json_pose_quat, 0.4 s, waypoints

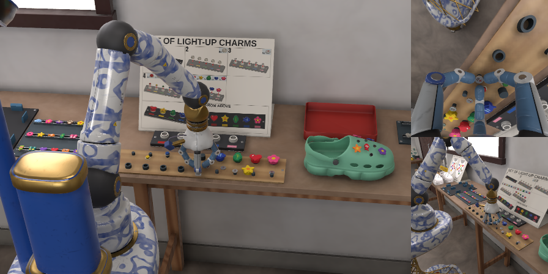R 411 -175 10, -1 1 -100, 99 11 -1, 18, tips 0 -17 133, 15 8 132, -15 9 133. Base. Camera -1129 -495 1236, 80 15 -58, 16 -99 -4
{"arm": {"position": [0.411, -0.175, 0.010], "rotation": [0.008, -0.667, -0.745, -0.001], "gripper": 0.018, "thumb": [0.000, -0.017, 0.133], "index": [0.015, 0.008, 0.132], "middle": [-0.015, 0.009, 0.133]}, "base": [0.000, 0.000, 0.000]}

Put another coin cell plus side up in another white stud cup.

{"arm": {"position": [0.411, -0.174, 0.006], "gripper": 0.012, "thumb": [0.000, -0.012, 0.133], "index": [0.011, 0.007, 0.132], "middle": [-0.011, 0.006, 0.133]}}
